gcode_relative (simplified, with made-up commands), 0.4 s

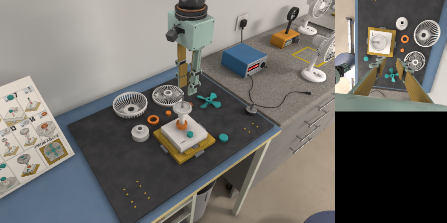R 427 -740 189, 1 1 -100, 0 -100 -1, 42. Camera 850 -235 689, -40 -60 -69, -82 57 -2

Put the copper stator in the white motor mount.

G91 G1 X-36.4 Y-33.2 Z-75.6 A0.3 B0.1 C-15.7 S42.0
